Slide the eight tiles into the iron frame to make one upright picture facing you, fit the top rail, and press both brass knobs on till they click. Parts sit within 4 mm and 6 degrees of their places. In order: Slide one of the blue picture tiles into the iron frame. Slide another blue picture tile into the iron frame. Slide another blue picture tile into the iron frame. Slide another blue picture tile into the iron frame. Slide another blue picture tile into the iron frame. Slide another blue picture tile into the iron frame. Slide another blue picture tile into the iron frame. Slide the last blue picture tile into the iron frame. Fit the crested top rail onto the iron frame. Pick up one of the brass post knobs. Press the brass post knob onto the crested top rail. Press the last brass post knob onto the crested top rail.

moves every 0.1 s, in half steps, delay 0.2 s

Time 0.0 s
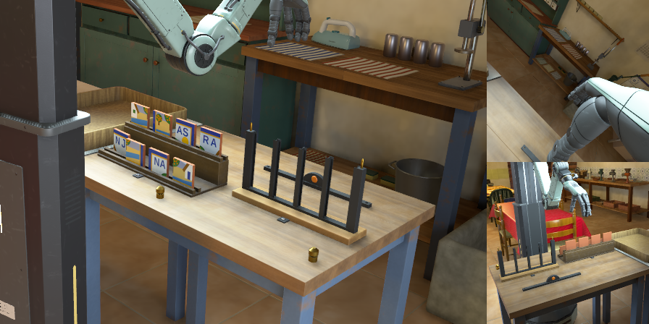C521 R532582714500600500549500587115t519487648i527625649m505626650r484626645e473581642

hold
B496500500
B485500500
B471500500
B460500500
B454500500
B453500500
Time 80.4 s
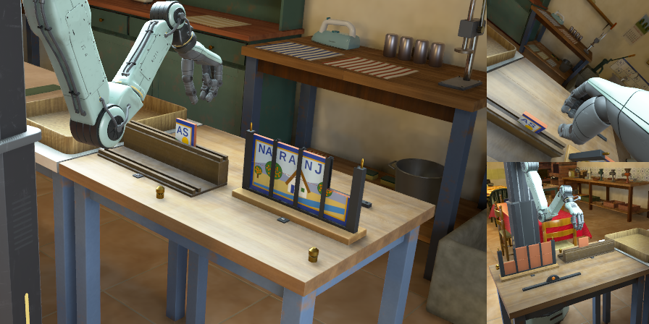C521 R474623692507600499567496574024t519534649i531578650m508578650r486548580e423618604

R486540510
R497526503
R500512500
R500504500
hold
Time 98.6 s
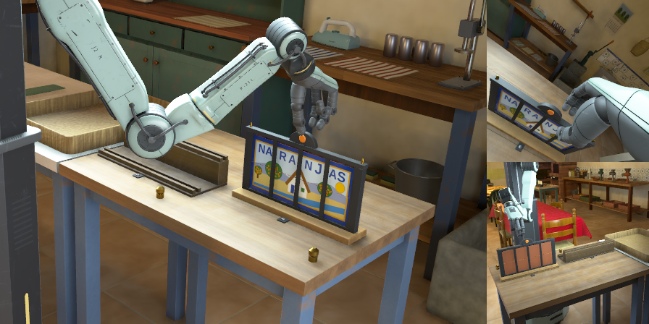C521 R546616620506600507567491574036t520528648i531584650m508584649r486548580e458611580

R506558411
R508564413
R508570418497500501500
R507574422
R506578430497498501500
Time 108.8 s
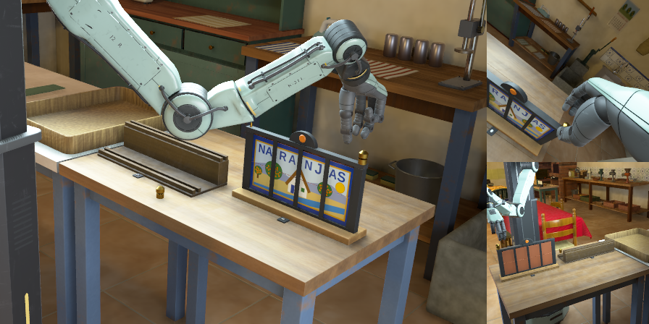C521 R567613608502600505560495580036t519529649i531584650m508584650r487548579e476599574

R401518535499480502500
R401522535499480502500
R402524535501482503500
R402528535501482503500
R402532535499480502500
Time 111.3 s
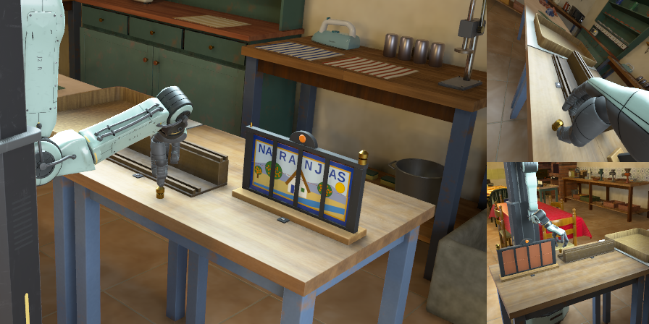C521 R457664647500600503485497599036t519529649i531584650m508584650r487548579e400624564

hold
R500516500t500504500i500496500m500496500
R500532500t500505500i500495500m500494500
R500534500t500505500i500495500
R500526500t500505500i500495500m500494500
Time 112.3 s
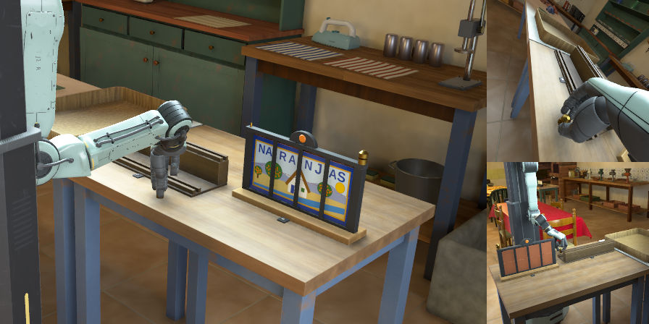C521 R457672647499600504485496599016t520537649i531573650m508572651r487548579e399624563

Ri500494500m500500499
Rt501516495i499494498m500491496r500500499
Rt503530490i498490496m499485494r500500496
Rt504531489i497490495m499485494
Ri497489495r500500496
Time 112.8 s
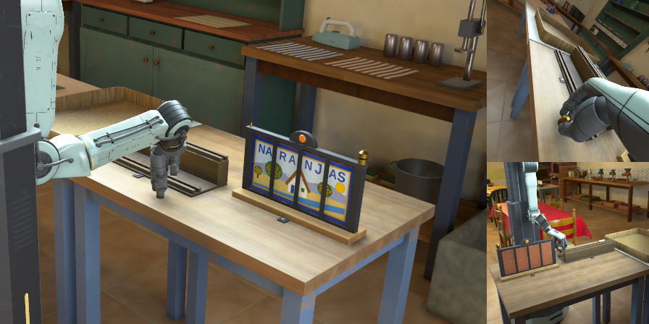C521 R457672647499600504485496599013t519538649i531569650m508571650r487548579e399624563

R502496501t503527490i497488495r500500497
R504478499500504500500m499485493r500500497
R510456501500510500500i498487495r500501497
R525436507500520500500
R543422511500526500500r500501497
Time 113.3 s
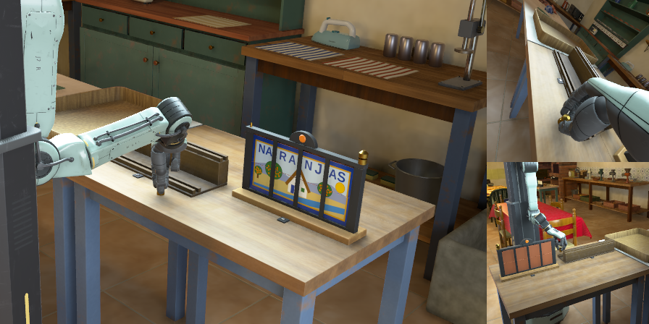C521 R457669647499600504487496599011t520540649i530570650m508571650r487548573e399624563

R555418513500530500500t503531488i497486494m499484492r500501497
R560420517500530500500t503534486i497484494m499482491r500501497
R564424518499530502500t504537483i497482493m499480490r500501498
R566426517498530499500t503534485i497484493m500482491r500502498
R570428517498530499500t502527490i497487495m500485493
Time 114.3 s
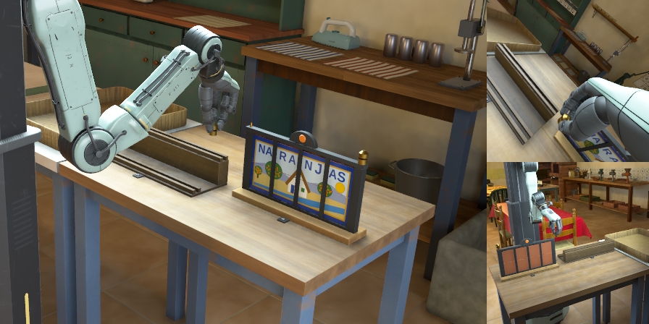C521 R491627655501600503542497591011t521540649i531570650m508571650r486552567e424623582

R570454519498524499500t501528489i497486495
R560470515501522498500t502532487i497485494m499483491
R547490512501516498500t502535485i496483493m499481490
R531506509501512498500t502536484i496482493m499480490
R514516503m498480490
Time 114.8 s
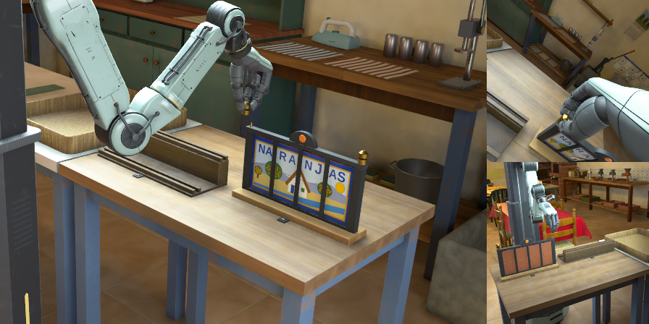C521 R510615660502600503562497578011t521541649i531570650m508571650r486552567e441616594

R504520501501504498500t502534486i497483494m497481491
R500514500t500527490i498487495m497485493
Rt500526490
hold
Ri497488496
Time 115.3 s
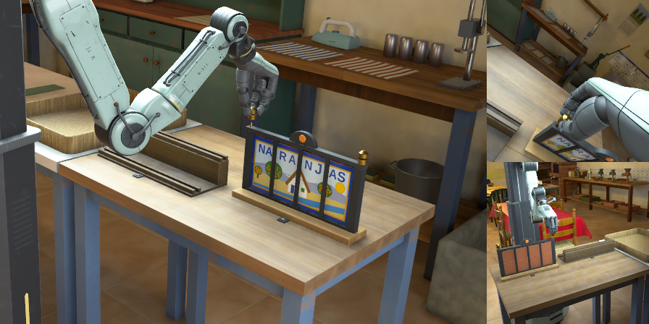C521 R513619661502600503566496575011t521540649i531570650m507570650r486552567e441616594

hold
R499504497498500499500
R497510497496500499500
R498514499
R500516500
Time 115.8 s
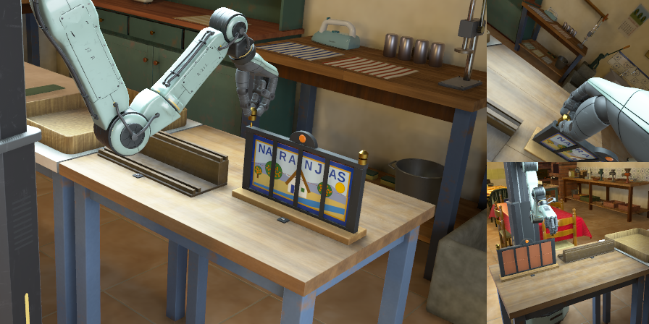C521 R513619661503600502566497575011t521540649i531570650m507570650r486552567e441616594

R500514500
R500512500
R500514500
R498516499
R498518499
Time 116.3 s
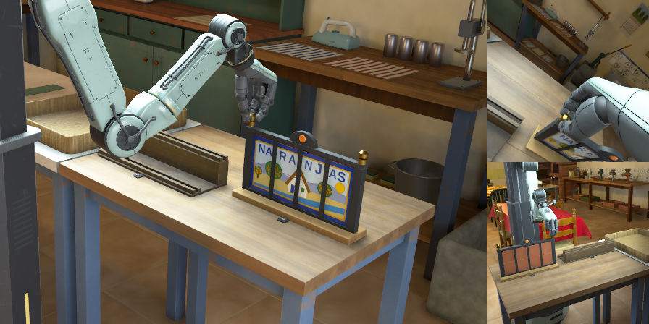C521 R513624661503600501566497575011t521540649i531570650m507570650r486552567e438618592

R500524500t500529488i497485494m500484492
R500530500t501533486i497484493m500482491
R500534500t504537484i497483493m499481491
R500540500
R500542500
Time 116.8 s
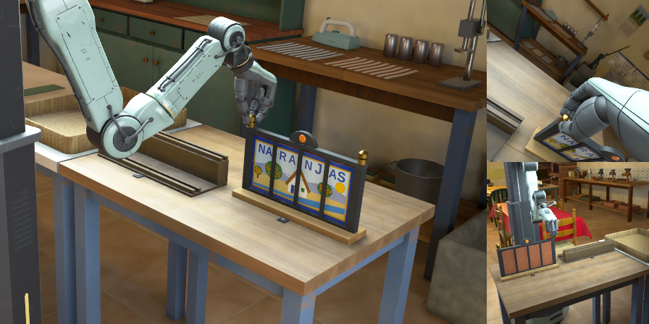C521 R513624661504600503566495575010t521540648i531569649m508570649r486552567e438618592

hold
hold
R502520501
R502500501
R502496501
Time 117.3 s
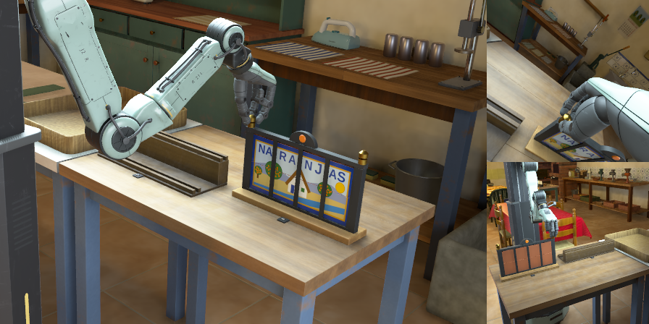C521 R512625660504600503566495575009t520541648i531570649m505569649r486552567e437618592

R501496498
hold
hold
R500498500t502528489i497487495m501486493
R500500500t501510497i499496498m501495498
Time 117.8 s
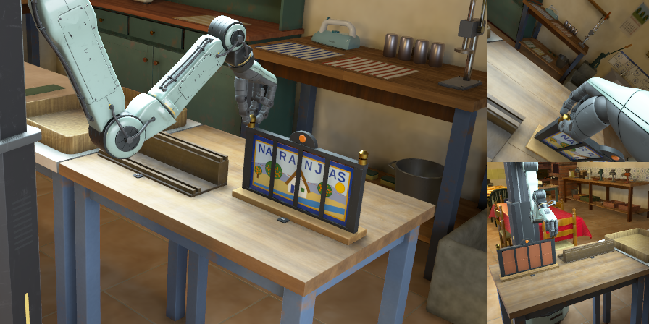C521 R513624661503600501566497575009t521541648i531570650m505569650r486552567e438618592

Rt500499500i500501500m500501500
R501498498
hold
Rt500500499i500501500m500500499
Rt500498500i500503500m500502500
Rt499494500i500507500m500508500r500498504
Rt499491500i500511500m502511500r500497507
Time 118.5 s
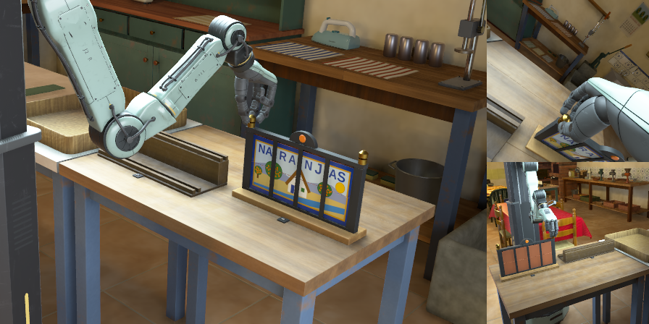C521 R513624660503600501566497575016t521538648i532573650m505572650r486552567e438618592

Rt499492500i499509500m502510500r500497509
Rm502506500r500498507
Rm502502500r500500505
R500498500r500500503
R500486500r500500502
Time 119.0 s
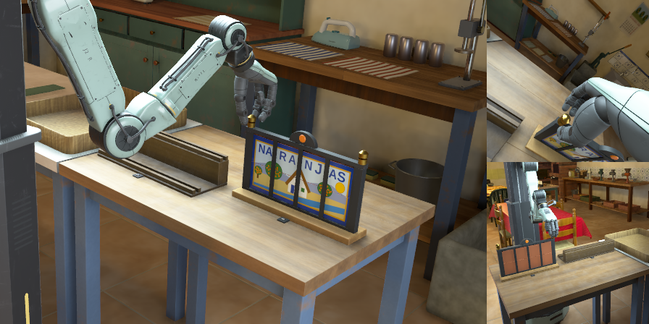C521 R513624660503600501566497575036t520529648i531584650m507583650r487548577e438618592

R500470500t500499500i500501500m500502500
R498450495t500496500i500505500m500505500r500500501
R493434489t500492500i500508500m500508500
R490436481t500492500i500507500m500507500
R488446479t500495500
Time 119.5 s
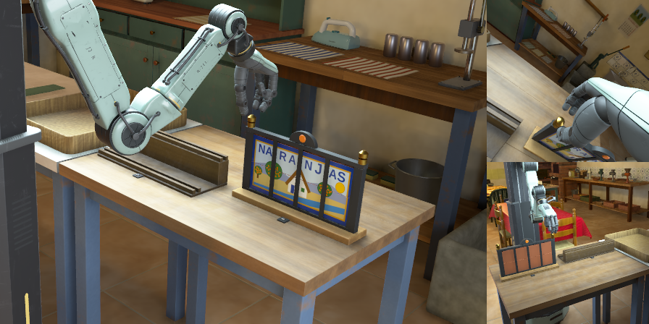C521 R512615660503600502566497575041t519526649i531587650m508587650r487548579e441616594

R490462481
R492474487
R496488492
hold
hold
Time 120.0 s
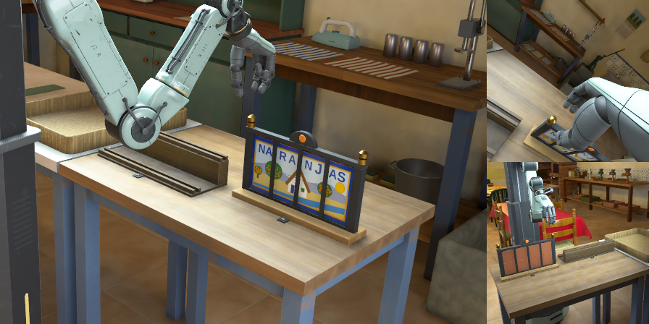C521 R510604655503600502566496575053t519520649i531592650m508592650r487548580e446614597

hold
hold
hold
hold
hold
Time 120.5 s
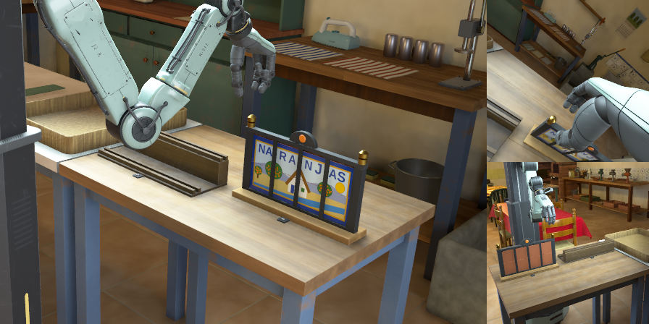C521 R510604655503600501566497575053t519520649i531592650m508592650r487548580e447613597

hold
hold
hold
hold
hold
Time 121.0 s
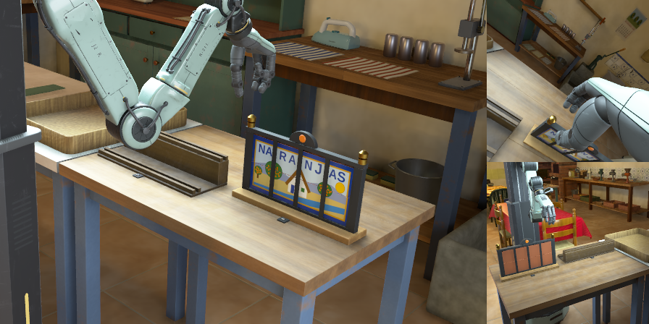C521 R510604655503600501566497575053t519520649i531592650m508592650r487548580e447613597

done
